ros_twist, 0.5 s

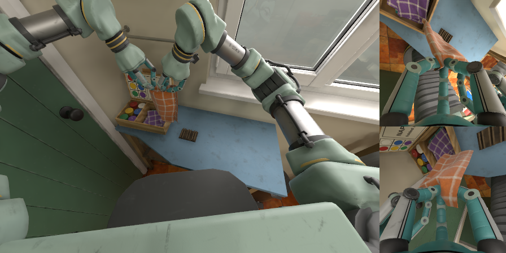R 524 39 331, 26 40 -88, -93 -13 -33, 1, tips 0 -9 144, 7 5 144, -8 1 143. L 545 102 330, 2 -35 -93, 66 -70 28, 3, tips 0 11 145, 8 -5 145, -9 -3 145. Base. Head -6 52. Camera 102 -7 622, 61 -6 -79, -10 -100 0

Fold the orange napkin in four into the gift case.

right_twist: {linear: {x: 0.078, y: 0.151, z: 0.000}, angular: {x: -0.02, y: -0.04, z: -0.02}}
right_gripper: {position: 0.000}
right_thumb: {thumb_x: 0.000, thumb_y: 0.000, thumb_z: 0.000}
right_index: {index_x: 0.000, index_y: 0.000, index_z: 0.000}
right_middle: {middle_x: 0.000, middle_y: 0.000, middle_z: 0.000}
left_twist: {linear: {x: 0.079, y: 0.150, z: -0.001}, angular: {x: -0.01, y: -0.03, z: 0.00}}
left_gripper: {position: 0.000}
left_thumb: {thumb_x: 0.000, thumb_y: 0.000, thumb_z: 0.000}
left_index: {index_x: 0.000, index_y: 0.000, index_z: 0.000}
left_middle: {middle_x: 0.000, middle_y: 0.000, middle_z: 0.000}
cmd_vel: {linear: {x: 0.000, y: 0.000}, angular: {z: 0.000}}
head: {pan: 0.00, tilt: 0.00}
